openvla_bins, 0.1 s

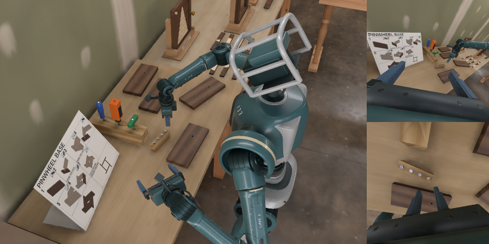R -73 -5 1858, 3 70 71, -5 -71 70, 30. L -94 182 1329, -45 -34 83, 86 -43 29, 110. Base. Camera 2240, -2 -71 -71

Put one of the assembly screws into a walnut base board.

123 129 133 128 128 128 70 128 128 128 128 128 128 255 128 128 128
